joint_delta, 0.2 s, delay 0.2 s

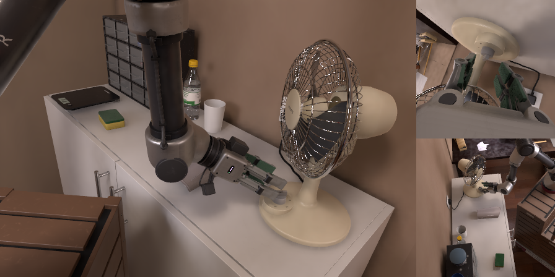R joints -50 35 138 -138 56 169, 694 306 92, 86 16 -48, -23 97 -9, 50. Camera 554 -244 489, 0 87 -48, 100 4 7

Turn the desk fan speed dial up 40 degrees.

R537536461461495502499
